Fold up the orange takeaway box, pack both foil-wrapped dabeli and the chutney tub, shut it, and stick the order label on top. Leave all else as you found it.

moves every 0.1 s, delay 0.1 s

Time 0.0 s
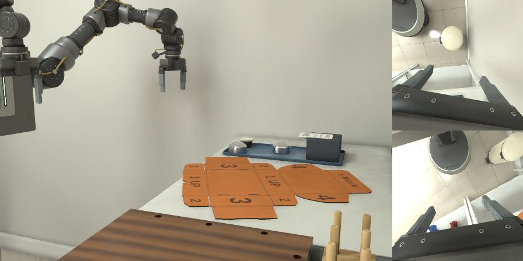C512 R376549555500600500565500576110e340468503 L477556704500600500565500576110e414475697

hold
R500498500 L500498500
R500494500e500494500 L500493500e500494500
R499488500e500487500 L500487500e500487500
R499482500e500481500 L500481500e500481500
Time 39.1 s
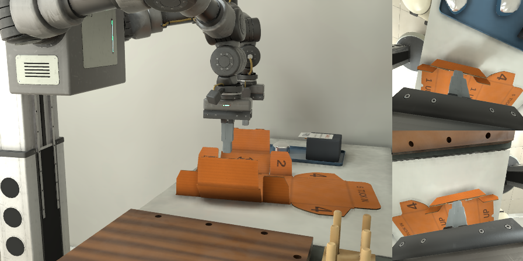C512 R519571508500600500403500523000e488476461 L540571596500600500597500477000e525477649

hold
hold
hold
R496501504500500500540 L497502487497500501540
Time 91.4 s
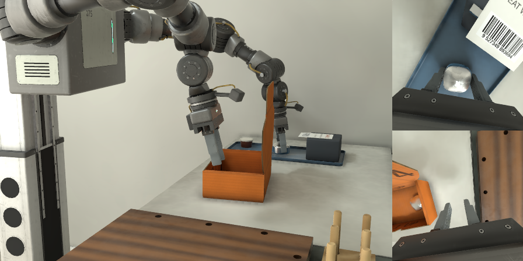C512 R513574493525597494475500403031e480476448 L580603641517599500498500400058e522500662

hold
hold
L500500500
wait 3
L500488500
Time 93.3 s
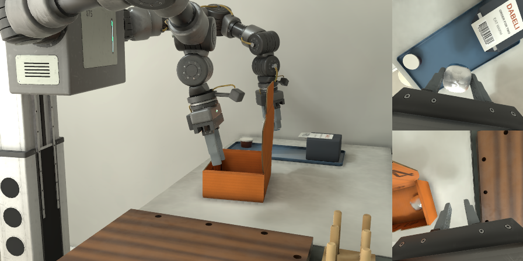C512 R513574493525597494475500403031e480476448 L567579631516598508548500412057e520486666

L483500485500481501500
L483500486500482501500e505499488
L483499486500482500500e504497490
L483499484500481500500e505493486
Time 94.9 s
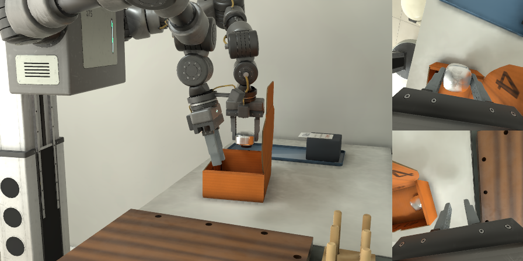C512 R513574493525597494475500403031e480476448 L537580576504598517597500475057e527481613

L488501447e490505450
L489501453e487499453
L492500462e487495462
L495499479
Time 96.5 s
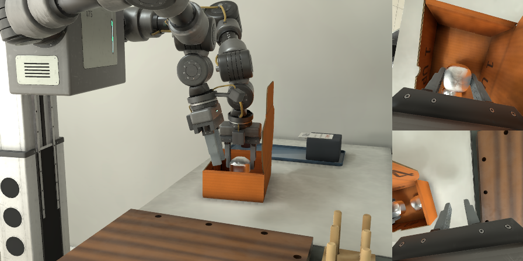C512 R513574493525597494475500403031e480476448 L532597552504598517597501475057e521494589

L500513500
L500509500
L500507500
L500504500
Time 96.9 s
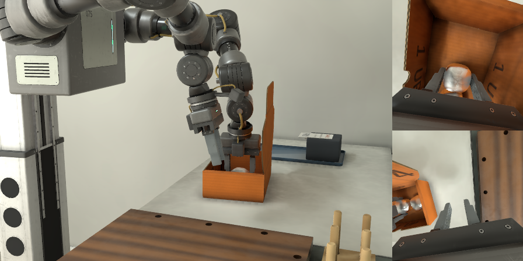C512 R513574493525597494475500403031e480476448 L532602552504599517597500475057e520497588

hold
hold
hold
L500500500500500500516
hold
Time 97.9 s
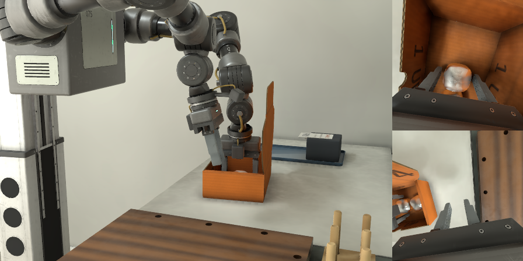C512 R513574493525597494475500403031e480476448 L532603552504599517597500475073e520498588

L500474500e503478503
L500460502e503467507
L500450504e503461511
L502455515
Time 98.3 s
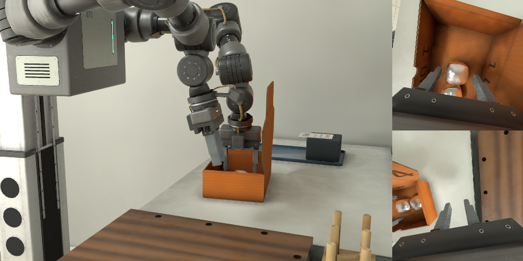C512 R513574493525597494475500403031e480476448 L532593552504599517597500475073e521490590

L505471533499500501500
L508488548498500501500
L509497555497500501500
L509500556e508494558
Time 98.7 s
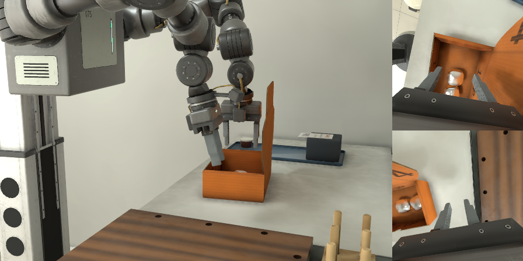C512 R513574493525597494475500403031e480476448 L534579567504599514597500475073e526478612

L508500555498499501500e503493554
L508500553498500501500
L508501553498500501500
R500499500 L508501555498500501500
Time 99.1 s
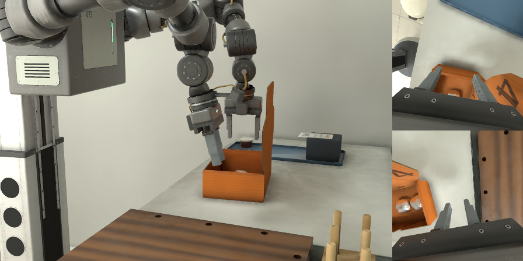C512 R513574493525597494475500403031e480476448 L538580591503599511597500475073e527476636

L508501555498500501500e491507557
L508501556498500500500
L508501555498500500500
L508500555498500501500e480507551
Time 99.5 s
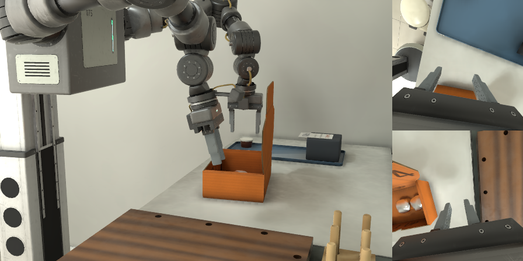C512 R513574493525597494475500403031e480476448 L542580616502600507597500475073e521478661

L509500553498500501500e478511549
L508501554498500501500e477507543
L509501554498500500500
R500500500 L508500555498499500500
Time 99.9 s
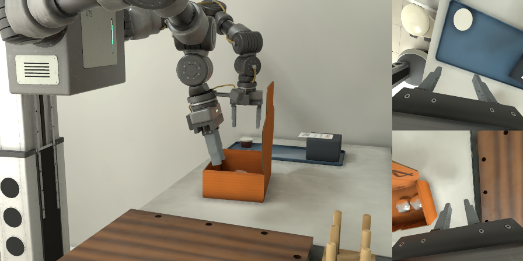C512 R513574493525597494475500403031e480476448 L545580636500600504597501475073e514481676

L508500555498499500500
L507504548498500500500e481510524
L506511537e489512514
L504512523e494510508
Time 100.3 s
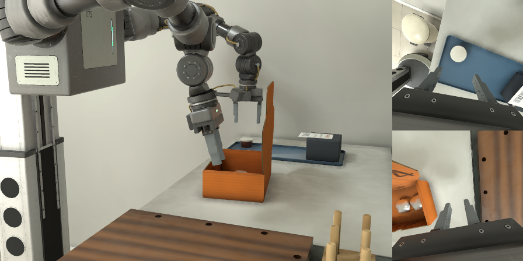C512 R513574493525597494475500403031e480476448 L549581659500600500597500475073e504484690

L503507509500500500500e498505503
L500501502
hold
hold
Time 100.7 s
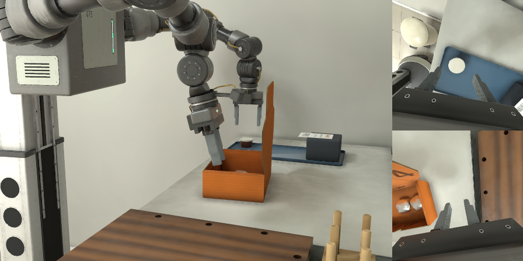C512 R513574493525597494475500403031e480476448 L550584666500600500597500475073e503487692

L499515500500500500496
L499530500
L499537501
L500535501
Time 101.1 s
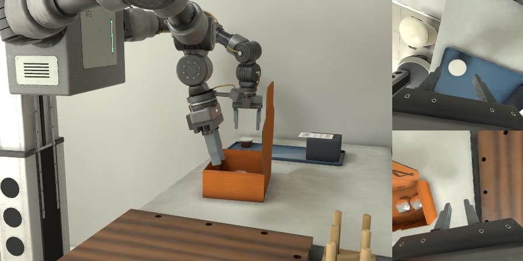C512 R513574493525597494475500403031e480476448 L550593666500600500597500475069e505492690

L500527500
L499518500
L500509499
hold
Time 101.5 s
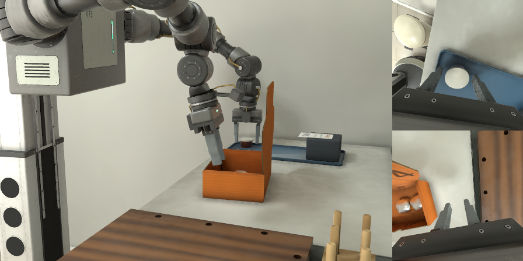C512 R513574493525597494475500403031e480476448 L550604666500600500597500475069e506497688

L500499500
hold
L500499500500500500497
hold
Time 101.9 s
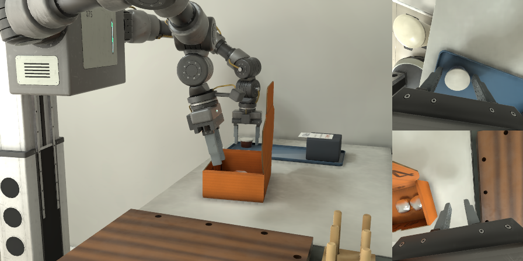C512 R513574493525597494475500403031e480476448 L550604666500600500597500475069e506497688

L500500500500500500497
hold
L500500500500500500497
hold
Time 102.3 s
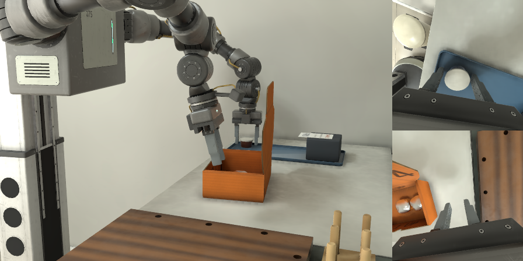C512 R513574493525597494475500403031e480476448 L550604666500600500597500475064e506497688

L500500499500500500497
hold
L499500500500500500497
hold
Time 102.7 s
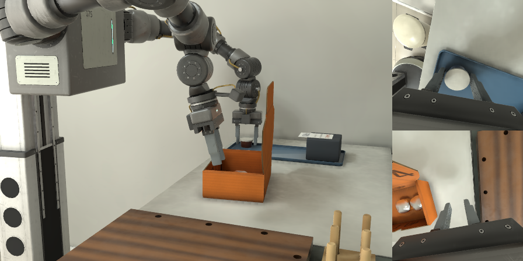C512 R513574493525597494475500403031e480476448 L550604666500600500597500475058e506497688

L500499500500500500497
hold
L500500500500500500497
hold
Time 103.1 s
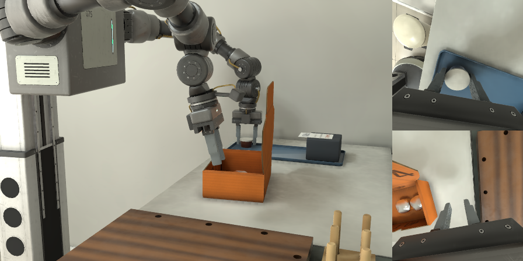C512 R513574493525597494475500403031e480476448 L550604666500600500597500475051e506497688

hold
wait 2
L500489500
L500476501e497484505
L500462500
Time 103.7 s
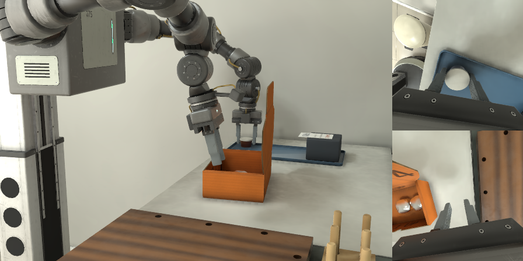C512 R513574493525597494475500403031e480476448 L550600666500600500597500475050e505494689

L499453497
L497456483
L496467468
L495482456
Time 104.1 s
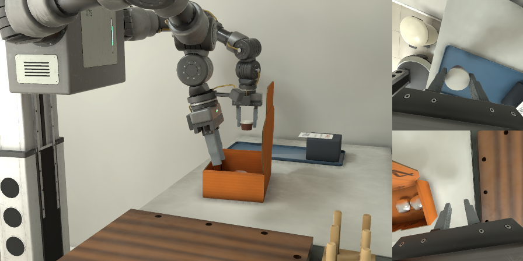C512 R513574494525597494475500403031e481476448 L549582661500600500597500475050e504485691

L494494449e518494478
L493501446e521495473
L492501447
L492500447
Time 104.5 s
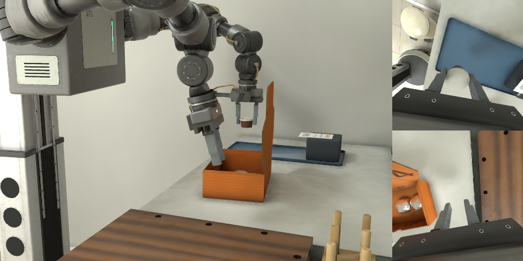C512 R513574493525597494475500403031e480476448 L546580639500600500597500475050e512484679

L492501447
L493501446
L492501446e519500460
L493500446e518498456
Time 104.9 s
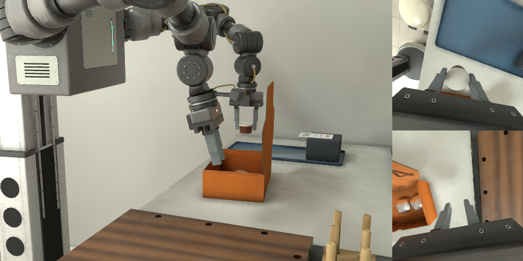C512 R513574493525597494475500403031e480476448 L543580616500600500597500475050e521485663

L493500446
L493500446
L492501448
L493500447
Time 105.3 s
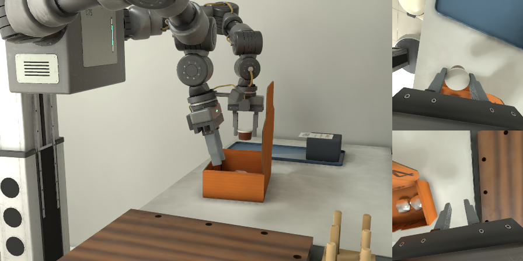C512 R513574493525597494475500403031e481476448 L539580592500600500597500475050e527486643

L493501448
L493500453e503500457
L494500463
L497499479
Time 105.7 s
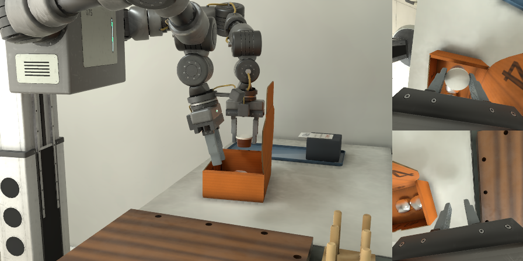C512 R513574493525597494475500403031e481476448 L536581571499600500597501475050e528487624

hold
hold
hold
hold
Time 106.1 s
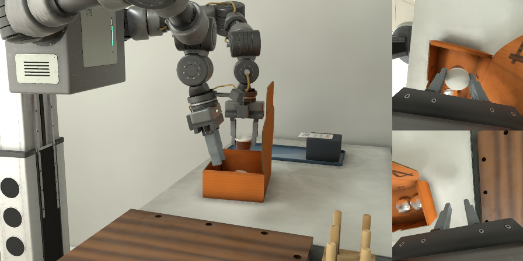C512 R513574493525597494475500403031e481476448 L536581568500600500597500475050e528487622

hold
L500511500
L500523500
L499533501
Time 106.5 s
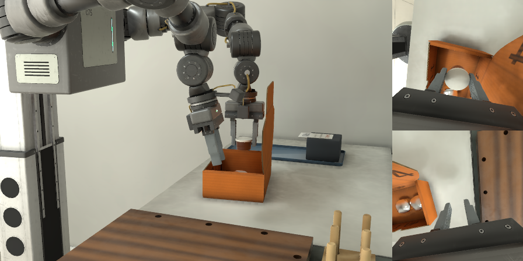C512 R513574493525597494475500403031e481476448 L536584567499600500597500475050e529490622

R500500500 L500536500
R500500500 L500532500
L500524500
L499517500
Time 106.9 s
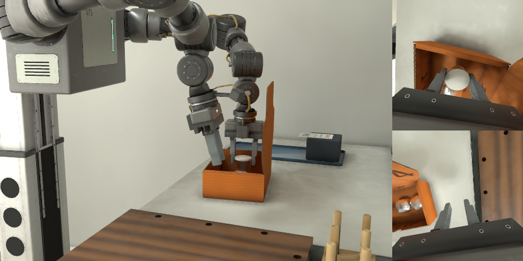C512 R513574493525597494475500403031e481476448 L536598568499600500597501475050e528500620

L499512500
L500508500
L500505500
L500503500
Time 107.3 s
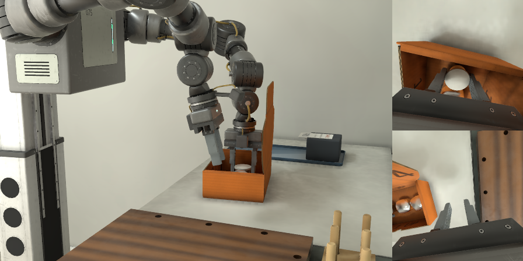C512 R513574493525597494475500403031e481476448 L536603568499600500597500475050e528503619

hold
hold
R503490504500500500470 L500500500500500500526
R507479508
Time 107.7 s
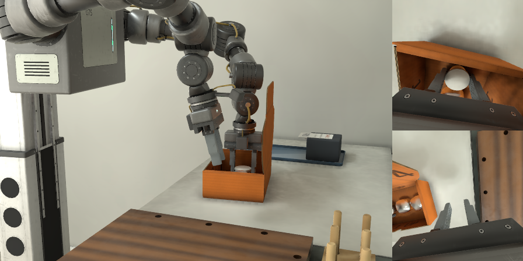C512 R513573493525597494475500403031e481475448 L536604568500600500597500475050e528503619

R511470512 L500499500
R512466514 L500496501
R513464515 L500484501e502486502
R513463515 L500471500e503477502
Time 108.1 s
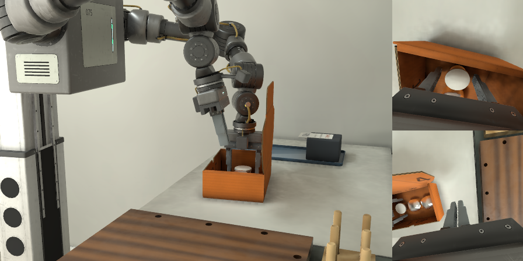C512 R517562498525597494475500403000e481467452 L536603568500600500597500475076e528503619

R513463515 L500459500
R513462515 L500453502500501500500
R513464516e496467522 L501458513500506499500
R514464517e495465525 L502467524500512498500
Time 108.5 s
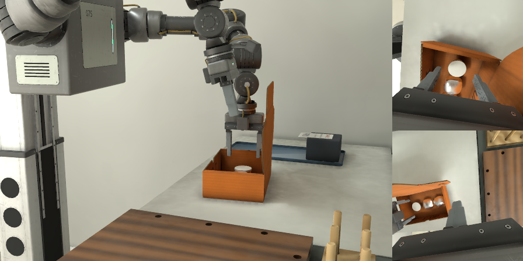C512 R523546504525597494475500403000e481457458 L536587568500600500597500475076e529491622

R516467521e498475526 L503480533500515498500
R518472525 L504491537501516498500
R522479528 L504495537501517497500
R523487530 L504495535500517497500
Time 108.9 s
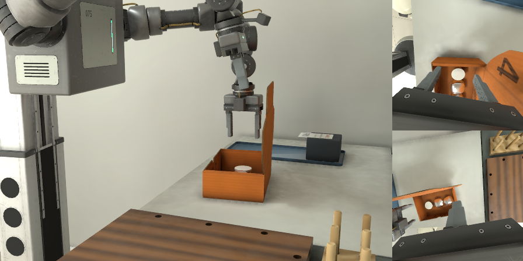C512 R532530515525597494475500403000e481445474 L537577583504600500588496452076e527482640

R523494533 L504494535500517497500e492490535
R522499535 L504494535500517497500
R522503535 L503495533500516498500
R522504534 L503496529500514498500
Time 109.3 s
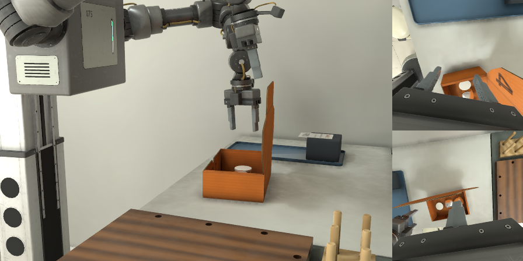C512 R542528529524597494475500403000e486447491 L539574598509600498572492431076e523479655

R519504529 L502498517500508498500
R515503522 L501499505
R508501511 L500499499501500500500
R502500502
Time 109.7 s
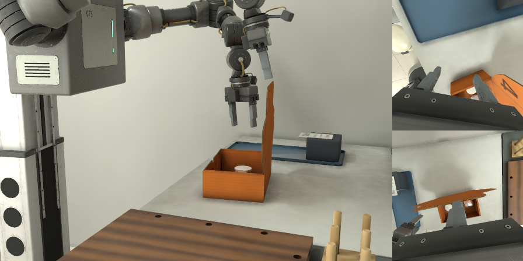C512 R549530541524597494475500403000e488451504 L540574605510599497565491424076e522478660

hold
R500500500 L499500500
hold
hold
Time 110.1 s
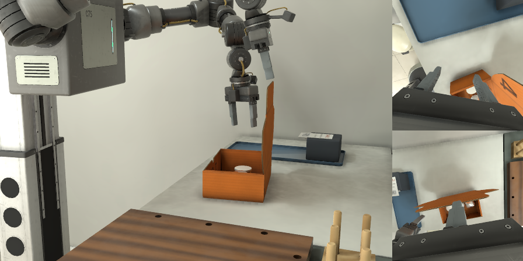C512 R549530541525597494475500403000e488451504 L540574604510599498565491424076e522478660

hold
R499506499 L501498500501504499460
R499512499 L502497500501508499460
R498512500 L503497500501510498460
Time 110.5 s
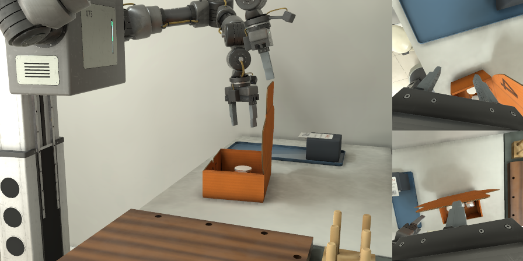C512 R549532541525597494475500403000e489452503 L540573605511599498561492421076e522478660

R496508501 L504498500501510498460
R491507502 L503497500501510498460
R488508503 L503497501502510498460
R484511504 L504498501502510498471
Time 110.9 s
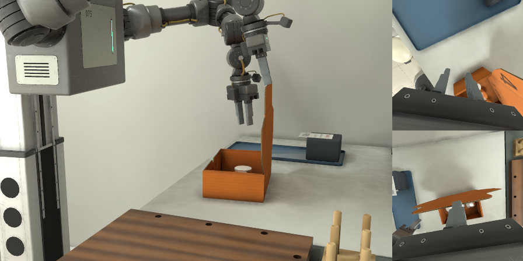C512 R547533542525597494475500403000e489452502 L541572605513599497550491414029e521477660

R482514505 L505498500501509498500e499494500
R481521505 L505498501501509498500
R482528505e504509497 L504498501502510499500
R485535504 L505499501502510499500
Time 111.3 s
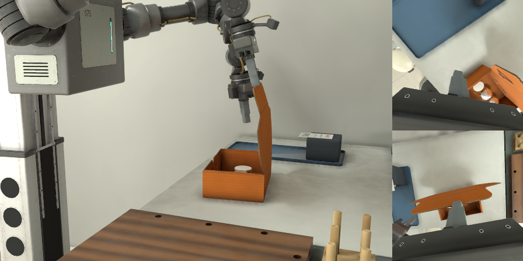C512 R539535544526596494475500403000e489452499 L542571605516599498537492407000e521475660

R491535503 L506498500501510498500
R496534502 L505498500501510498500
R499533500 L503497500501510498500
R505529498 L503497500501510498500
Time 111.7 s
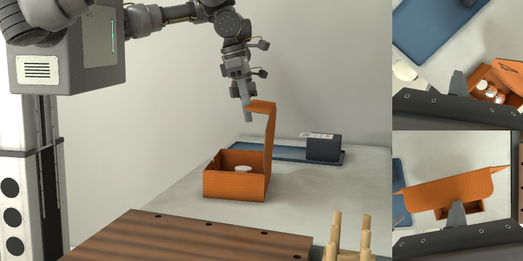C512 R535549545525597494475500403000e492459499 L544570605518598497522493403000e521474660

R510525497 L503497500501509498500
R513520496 L504497500502509498500
R513517496 L505498500502510499500
R513514496 L505498499501510499500
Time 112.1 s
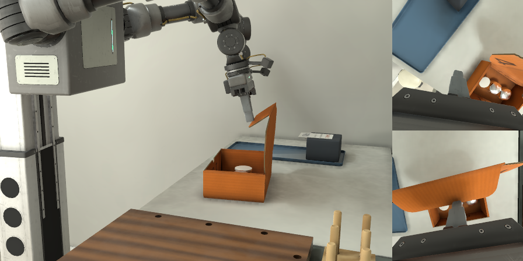C512 R538560544525597494475500403000e495467500 L546568606521598497507495400000e520473661

R511509497 L505497499501510498500
R495499501 L506496498501509498500
R479489505 L507497498502509498500
R470477507 L509496496502510498500
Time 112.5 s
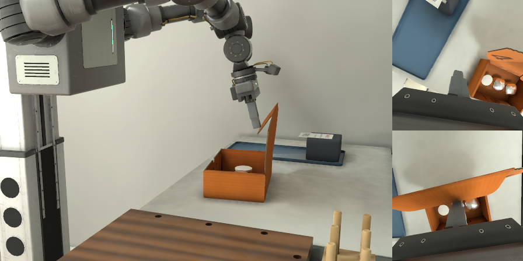C512 R539562544525597494475500403000e495468500 L548567605523597495490497401000e520473661

R468471505 L511495494501510498500
R474479486e492478482 L515495490501508498500
R481492466 L520496487501506498500
R484497454 L523496483e506496480
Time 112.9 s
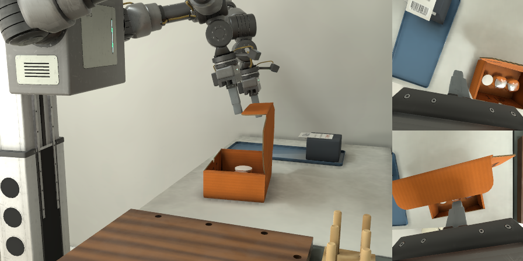C512 R527553541525597493475500403000e492459491 L554565602525597494477500403000e521472657

R485499450 L522497482500501500500
R490501450 L517497485
R496504452 L513498490
R508509457
